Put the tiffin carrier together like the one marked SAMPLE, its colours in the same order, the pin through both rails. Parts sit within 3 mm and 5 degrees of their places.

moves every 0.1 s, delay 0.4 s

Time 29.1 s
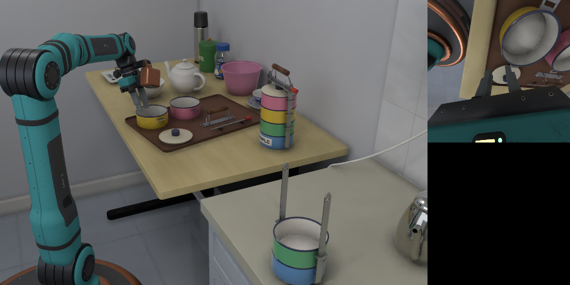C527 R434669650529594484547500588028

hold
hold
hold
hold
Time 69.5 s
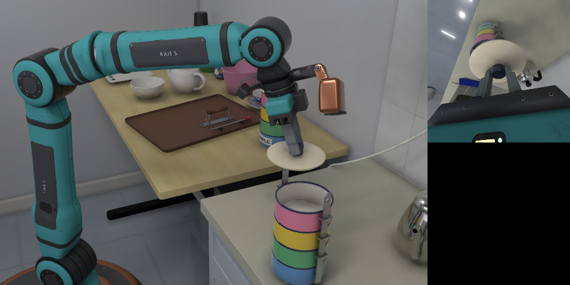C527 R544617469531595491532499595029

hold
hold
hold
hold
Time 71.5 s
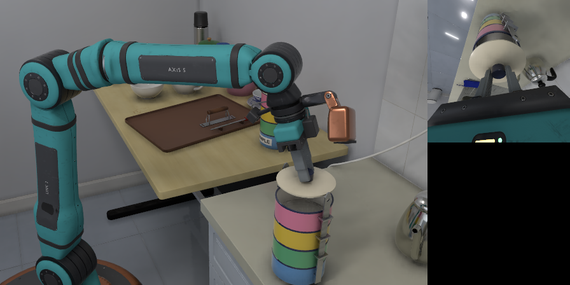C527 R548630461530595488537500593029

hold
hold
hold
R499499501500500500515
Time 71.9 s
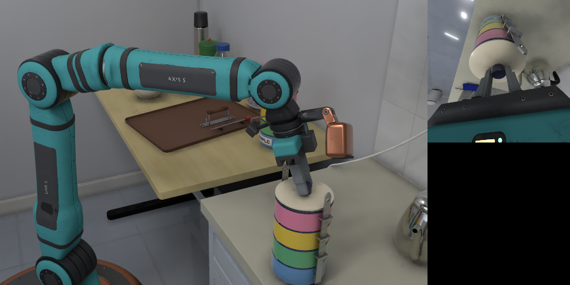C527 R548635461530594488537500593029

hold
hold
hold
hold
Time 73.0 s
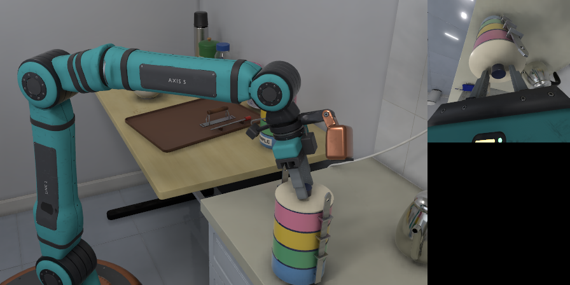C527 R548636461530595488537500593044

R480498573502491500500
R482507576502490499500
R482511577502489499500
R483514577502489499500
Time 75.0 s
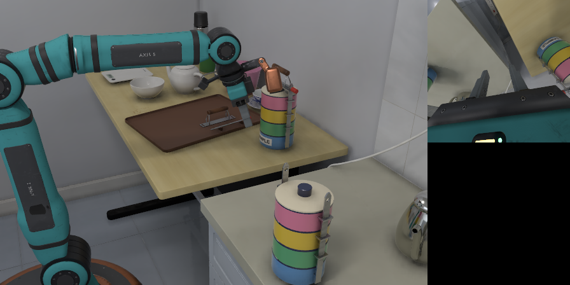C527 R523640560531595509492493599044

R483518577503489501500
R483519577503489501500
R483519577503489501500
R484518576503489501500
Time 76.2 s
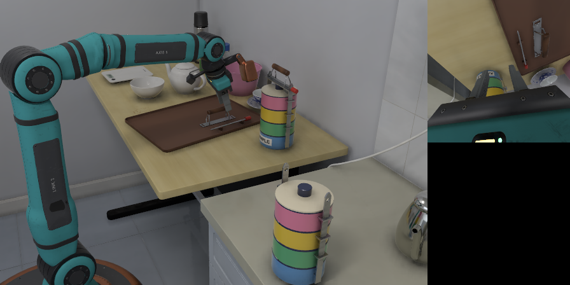C527 R508658632523594524459487590044

R489512552502492501500
R491509539502494501500
R495504523
hold
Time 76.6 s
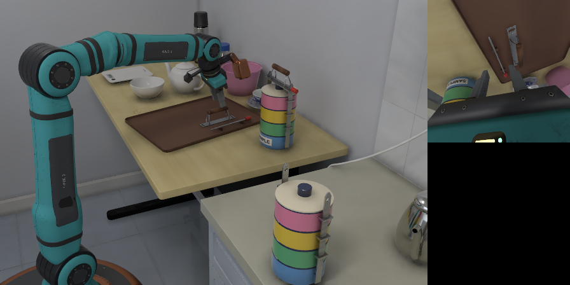C527 R503663652520594528452485586044

R499500504
hold
hold
hold
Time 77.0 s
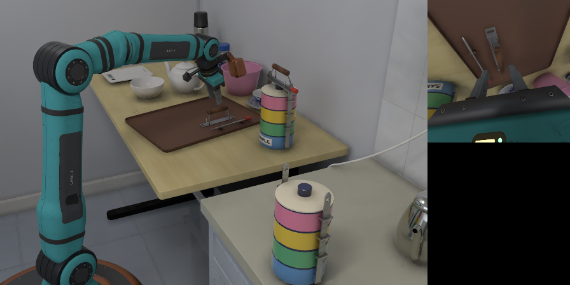C527 R500667666516594530446483582044

hold
hold
R499498498
R500498497
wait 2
R499499498
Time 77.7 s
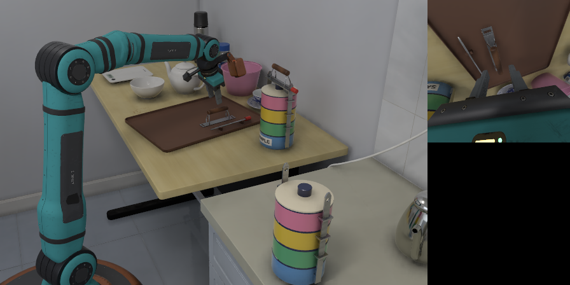C527 R500667667516594531445483582044

hold
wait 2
R501510503500500500492
R503521506500500500490
R505532510
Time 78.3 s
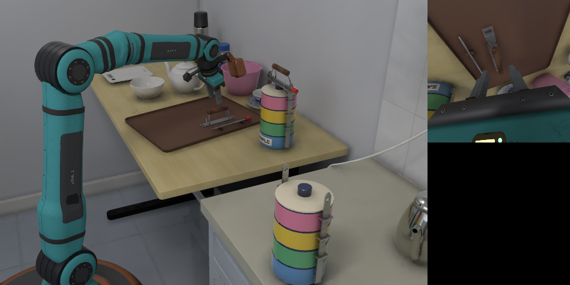C527 R500667667516594531445483582044

R506535511
R505530509
R504524507
R502515504
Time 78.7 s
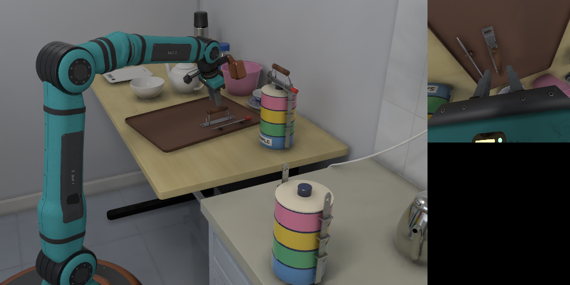C527 R501670668516594531445483582034

hold
hold
hold
R499498499500500500466
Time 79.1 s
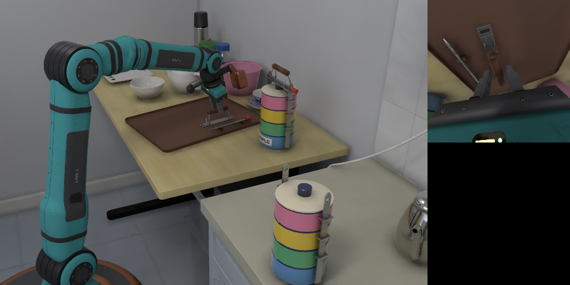C527 R503681671516594530445483582034

hold
hold
hold
hold
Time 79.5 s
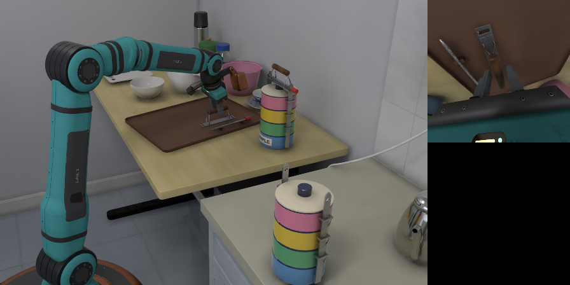C527 R503681671516594531445483582025

hold
R500483498
R500468495
R503455480501504499500
R506453462501508499500
R509457444500512500500
R511464433500515500500
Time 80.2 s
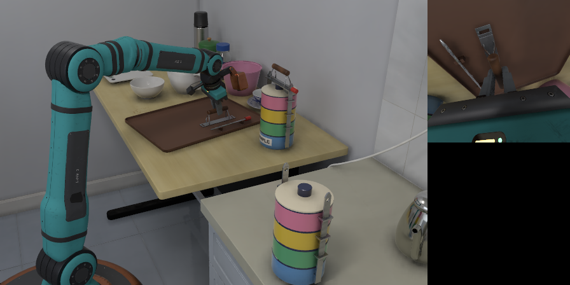C527 R503680671516594530445483582017

R512469429499516500500
R512471427500516500500
R512472426499516500500
R512473425499516500500
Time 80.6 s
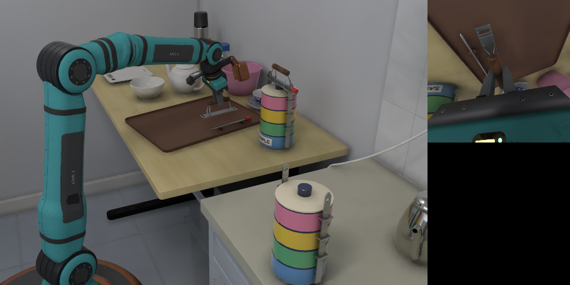C527 R505667661518594530452482586017

R512472425499517500500
R512472424499517500500
R512472424500517500500
R512472424500517500500
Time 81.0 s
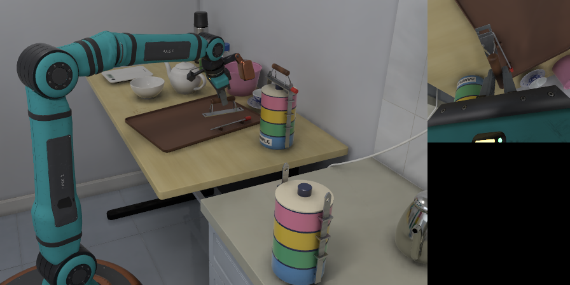C527 R508659642522594527465482592017

R512473425499517499500
R512473425499517500500
R512473425499517500500
R512472424499517500500
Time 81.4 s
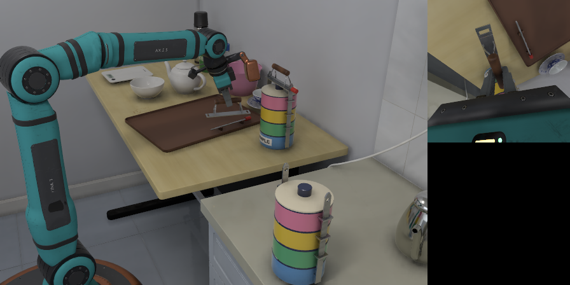C527 R512651619526594523481482597017

R512472424499517500500
R512472425499517499500
R512473425499516500500
R511473425499516500500
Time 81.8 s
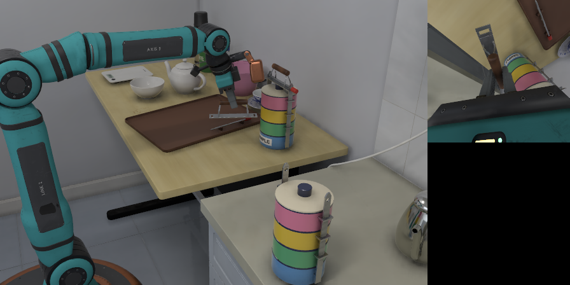C527 R516643597530594518499482598017

R511472425499517500500
R511472425499517500500
R512473425499517500500
R512473425499517500500
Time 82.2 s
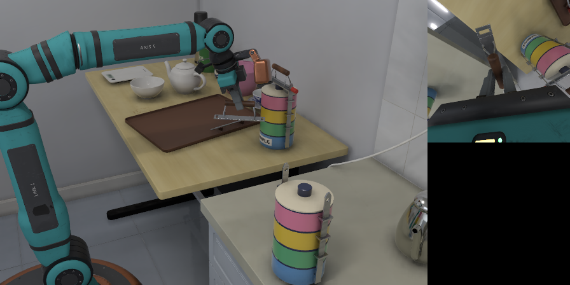C527 R520635575532594512516482597017

R512473425499517500500
R511473425499517500500
R511473424499517500500
R511474424499517500500
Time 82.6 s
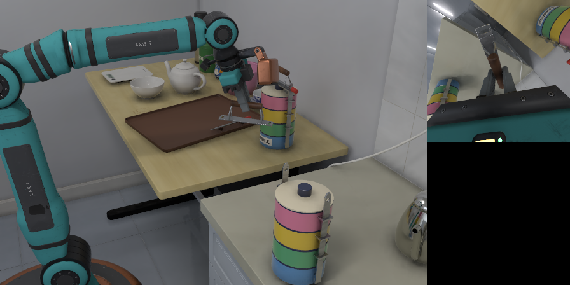C527 R523627552534594507532482593017

R512476424500517500500
R512478423500517500500
R513480423499517500500
R513483422499517500500
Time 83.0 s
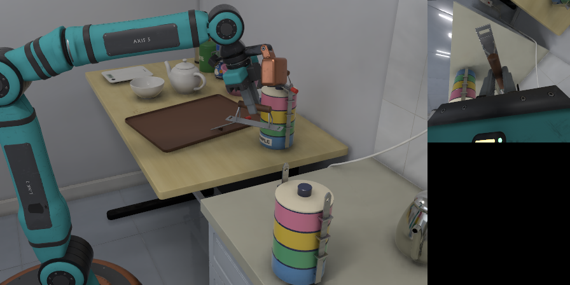C527 R527619530534594501548482586017

R513486422499517500500
R513490421499516500500
R514494421499516500500
R514498422499516500500
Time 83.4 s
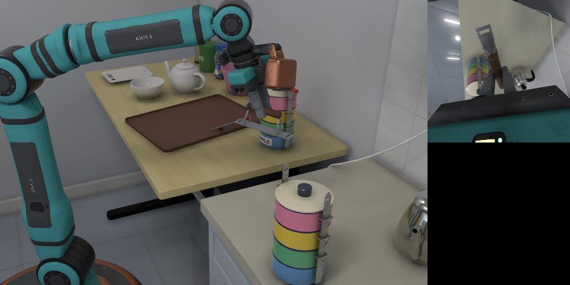C527 R531612504533594494564482575017

R514503426499516500500
R513507432499515500500
R510509446499512500500
R508508461499509500500
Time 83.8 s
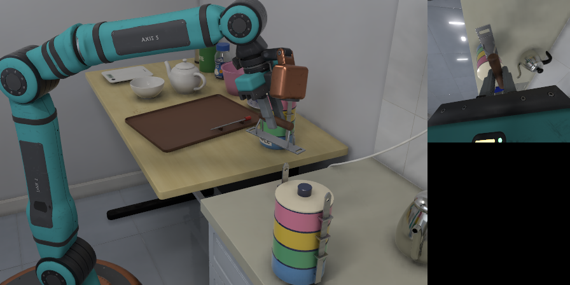C527 R535609480532594489576482563017

R504505477
hold
hold
hold
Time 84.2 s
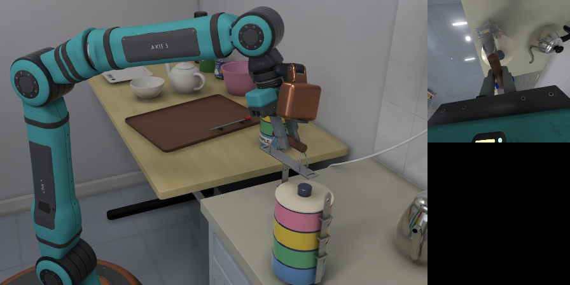C527 R539611461530594484584482551017

hold
hold
hold
R499499502
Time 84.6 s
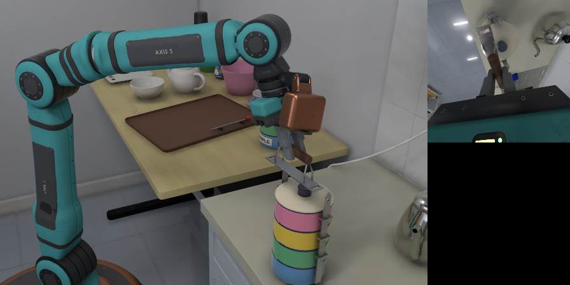C527 R540612456529594482586483548017

R499499503
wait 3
R498498501
hold
hold
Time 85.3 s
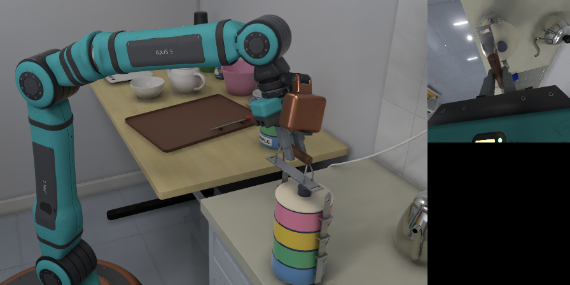C527 R540613457529594482586483548017

R507499506
R516500510
R522503513
R522506513
R515508510
R508508506
R502507503
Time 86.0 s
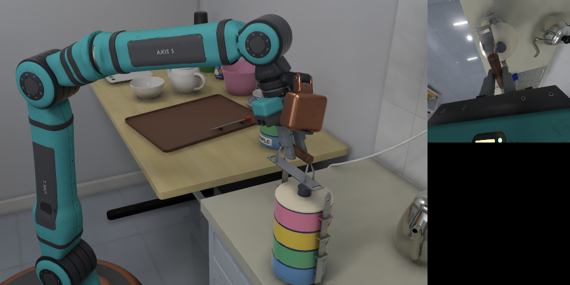C527 R543613458529594482586483548017

hold
hold
R499498501
hold
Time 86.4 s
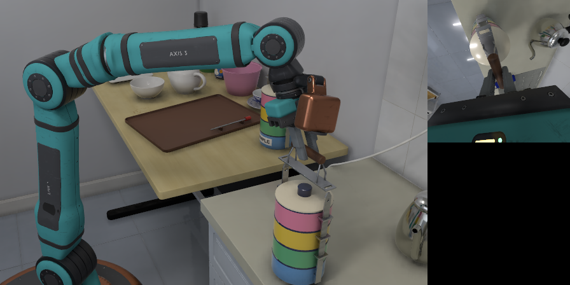C527 R548615461529594482586483548017

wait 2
R499503501
R499507501
R498512501
R498513501
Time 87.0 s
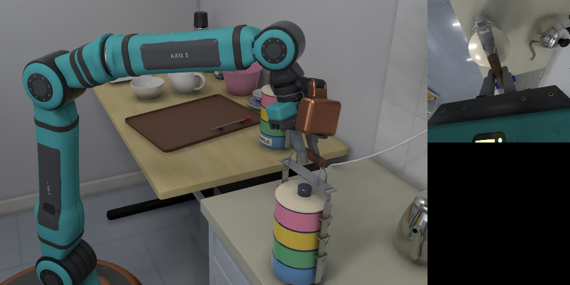C527 R548616461529594482586483548017

R498514501
R499513501
R499509501
hold
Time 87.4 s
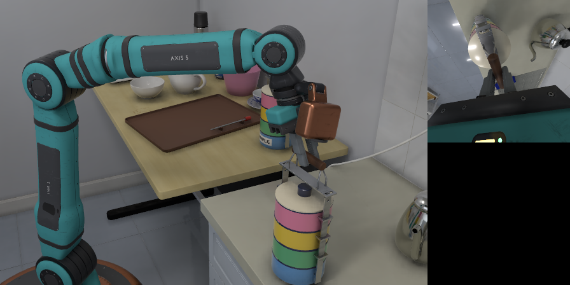C527 R548619461529594482586483548017

hold
hold
R498499501500500501517
hold
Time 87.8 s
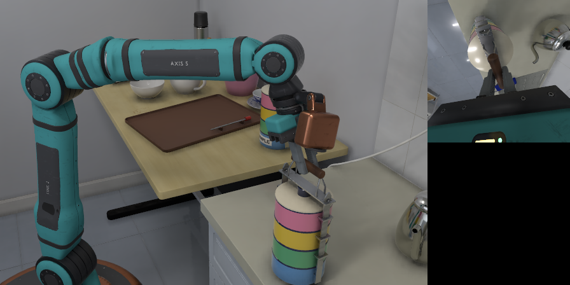C527 R548623461529594482586483548017

hold
hold
R499498501
hold
hold
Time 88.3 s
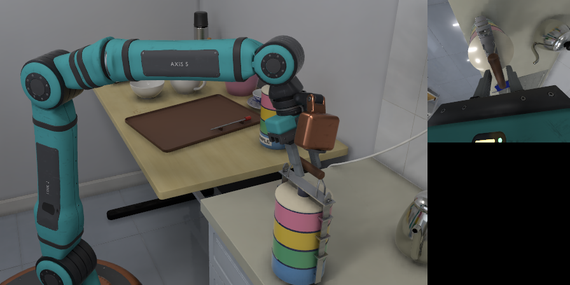C527 R548624461528594482586483548034

R494484503
R490469507
R483452516
R480446526
R480456542499496500500
R482473557499491500500
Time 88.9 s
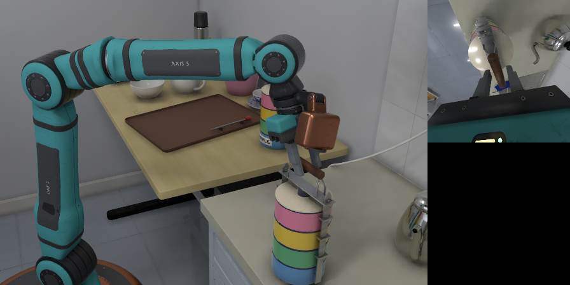C527 R547621461528594482586484548034

R485492569499487500500
R487503574499485500500
R488509576499484500500
R489512577499484500500
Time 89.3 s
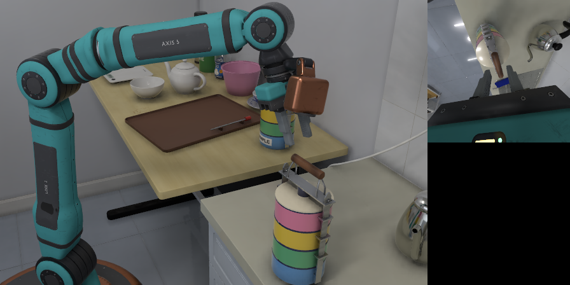C527 R542608469528594482585484550034

R489513578500484500500
R489514578500484500500
R489514578500484500500
R489514577500484500500
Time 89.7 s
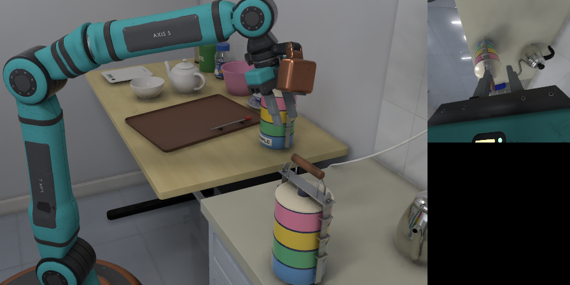C527 R539608491531594485577485562034

R489514577500484500500
R489514577500484500500
R489513578500484500500
R489513578500484500500
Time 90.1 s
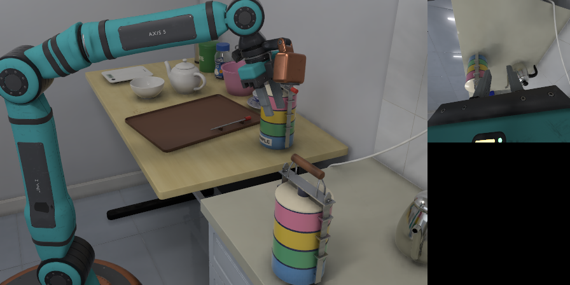C527 R536613514533594489565486574034

R489514578500484500500
R489514577500484500497
R489514577500484500500
R489514577500484500500
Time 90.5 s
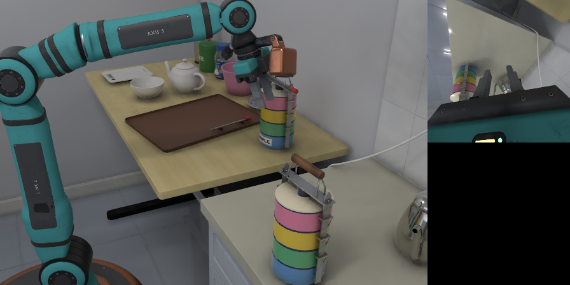C527 R533617537534594494552487584034

R489514577500484500500
R489514577500484500500
R489514577500484500500
R489514578500484500500
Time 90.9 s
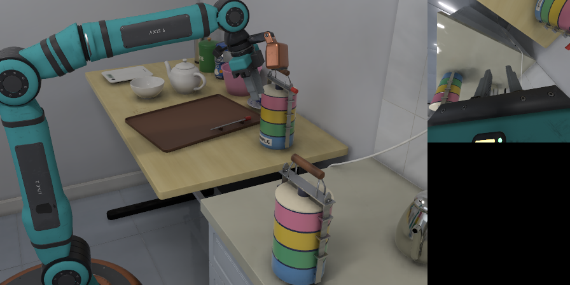C527 R530622564535594499536488593031

R489514578500484500500
R489514578500484500500
R489514577500484499500
R489514577500484499500
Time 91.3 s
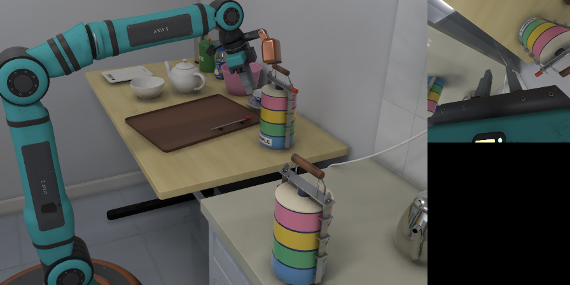C527 R527626584535594503522489597031

R489514577500484499500
R489514577500484500500
R489514577500484500500
R489514577500484500500
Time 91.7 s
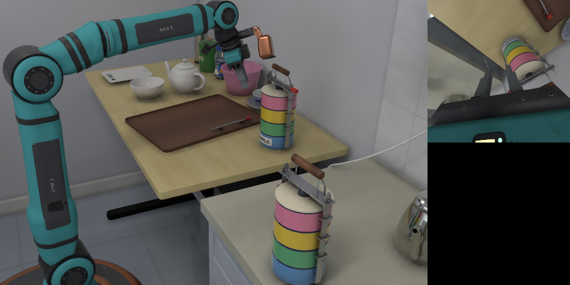C527 R524630607534594508506490599031

R490516577500484499500
R490518576500484499500
R493523574500484499500
R495528572500484499500
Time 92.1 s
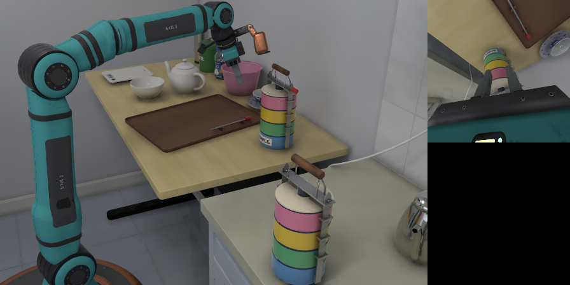C527 R521634630533594512489491599031

R500537566501484500500
R505545558501484500500
R512556542501484500500
R518562525500484499500
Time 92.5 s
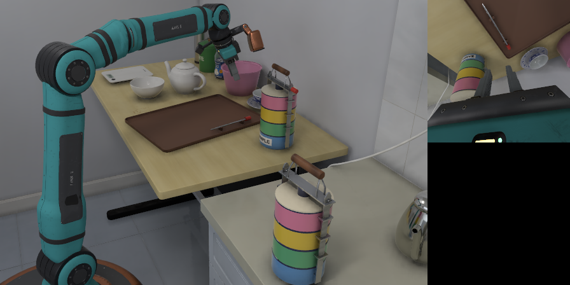C527 R518641656531594517471492595031

R522562505500485499500
R524557491500486499500
R520544485501489499500
R515531485501492499500
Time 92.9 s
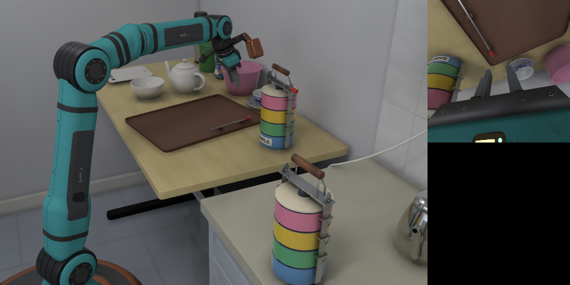C527 R520654671528593521457492590031

R508518490
hold
hold
hold
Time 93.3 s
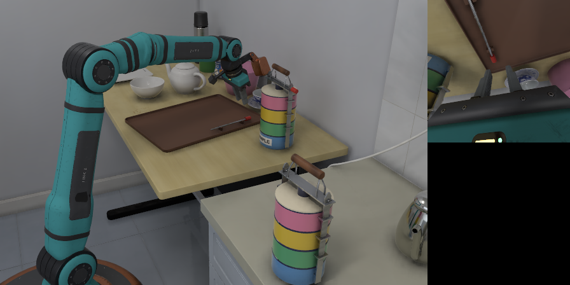C527 R527671669526593525445493583031

hold
hold
hold
R500498498
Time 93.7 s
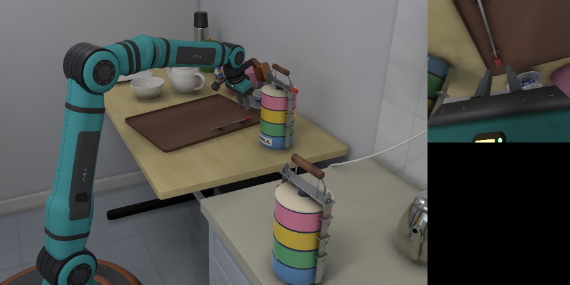C527 R528674668526593526443493582031

R500498497
hold
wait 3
R502510502500500500493
R505521505500500500491
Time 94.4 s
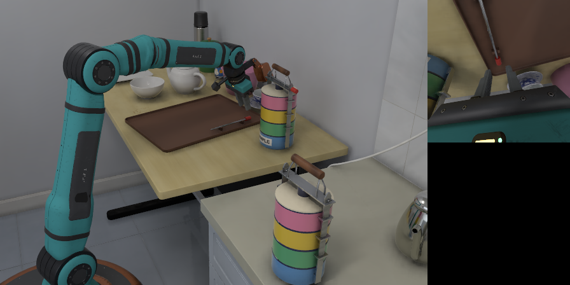C527 R528674667526593526443493582031

R508532508
R510535510
R508530508
R506524506
R504515503
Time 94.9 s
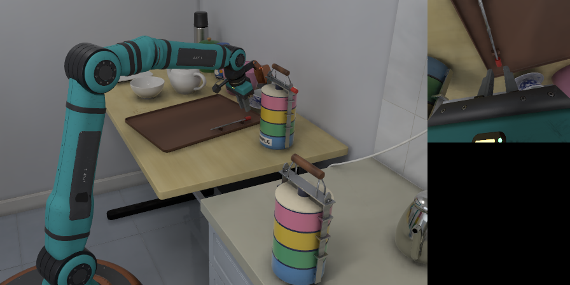C527 R530679669525593526443493582022

hold
hold
hold
R499499499500500500478
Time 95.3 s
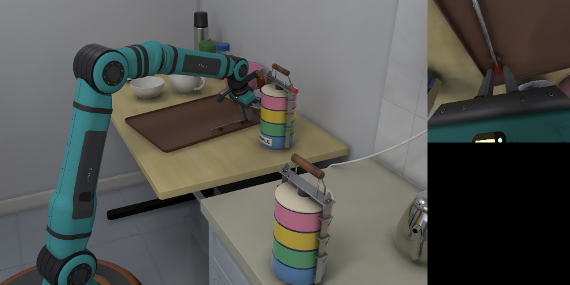C527 R532688671525593526443493582022

hold
hold
R499498499
hold
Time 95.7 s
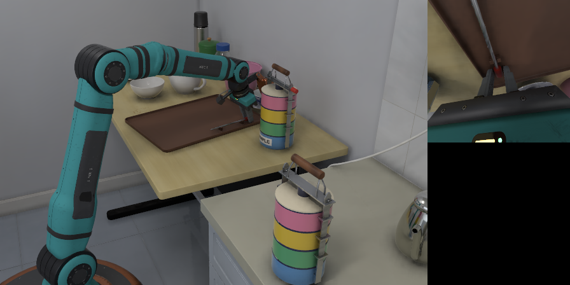C527 R532689671525593526443493582022

hold
R499482499
R499465499
R498444498
R497431497
R495424495500502500500
R492421492500504500500
